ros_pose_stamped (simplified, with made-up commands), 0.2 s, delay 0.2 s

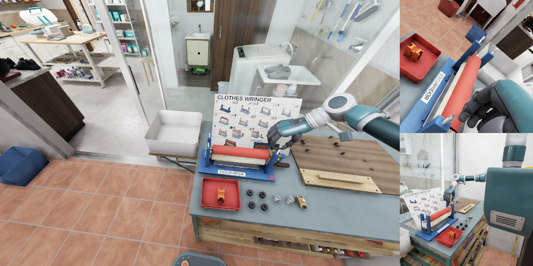R 533 -258 189, 1 5 -100, -1 100 5, 29, tips 15 22 125, 21 65 125, 4 66 125, -13 67 122, -28 83 110. Base. Camera 134 6 635, 69 10 -72, 14 -99 0
pose: {position: {x: 0.5326, y: -0.2578, z: 0.1886}, orientation: {x: -0.003, y: 1.000, z: 0.025, w: 0.003}}
gripper: {position: 0.0287}
thumb: {thumb_x: 0.0150, thumb_y: 0.0219, thumb_z: 0.1246}
index: {index_x: 0.0208, index_y: 0.0655, index_z: 0.1253}
middle: {middle_x: 0.0039, middle_y: 0.0657, middle_z: 0.1252}
ring: {ring_x: -0.0126, ring_y: 0.0666, ring_z: 0.1219}
little: {little_x: -0.0277, little_y: 0.0830, little_z: 0.1097}
base: {forward: 0.0000, left: 0.0000, turn_left: 0.000}

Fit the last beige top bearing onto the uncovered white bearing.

pose: {position: {x: 0.5118, y: -0.2745, z: 0.2404}, orientation: {x: -0.007, y: 1.000, z: 0.021, w: 0.005}}
gripper: {position: 0.0227}
thumb: {thumb_x: 0.0150, thumb_y: 0.0277, thumb_z: 0.1247}
index: {index_x: 0.0207, index_y: 0.0654, index_z: 0.1253}
middle: {middle_x: 0.0039, middle_y: 0.0659, middle_z: 0.1254}
ring: {ring_x: -0.0123, ring_y: 0.0668, ring_z: 0.1219}
little: {little_x: -0.0278, little_y: 0.0766, little_z: 0.1092}
base: {forward: 0.0000, left: -0.0001, turn_left: 0.000}
